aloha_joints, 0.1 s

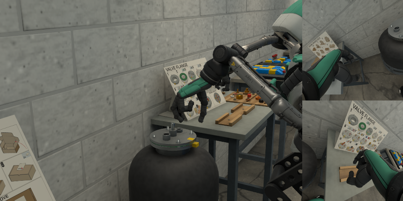R joints 132 60 -115 134 -109 95 -71, 422 -219 169, -1 -1 -100, 77 -63 0, 15, tips 17 26 106, 17 68 108, 6 43 74, -10 40 66, -21 39 59. L joints 135 114 -96 137 81 -90 31, 340 400 231, -1 -1 -100, -99 -17 1, 44, tips 15 -17 125, 24 -76 125, 6 -77 125, -10 -40 66, -22 -39 60. Torso joints 251. Base. Camera -31 1385 567, 44 -86 -26, -89 -45 -3
[2.360, 1.987, -1.676, 2.391, 1.421, -1.572, 0.549, 0.46, 0.015, -0.017, 0.125, 0.024, -0.076, 0.125, 0.006, -0.077, 0.125, -0.010, -0.040, 0.066, -0.022, -0.039, 0.060, 2.299, 1.043, -2.015, 2.341, -1.898, 1.662, -1.235, 0.16, 0.017, 0.026, 0.106, 0.017, 0.068, 0.108, 0.006, 0.043, 0.074, -0.010, 0.040, 0.066, -0.021, 0.039, 0.059, 0.251, 0.000, 0.000, 0.000]

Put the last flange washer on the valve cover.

[2.360, 1.984, -1.676, 2.393, 1.420, -1.573, 0.553, 0.46, 0.015, -0.017, 0.125, 0.024, -0.076, 0.125, 0.006, -0.077, 0.125, -0.010, -0.040, 0.067, -0.021, -0.040, 0.059, 2.299, 1.047, -2.017, 2.342, -1.900, 1.661, -1.238, 0.16, 0.017, 0.025, 0.106, 0.017, 0.068, 0.108, 0.006, 0.043, 0.074, -0.010, 0.040, 0.066, -0.021, 0.039, 0.059, 0.251, -0.004, -0.049, -0.032]
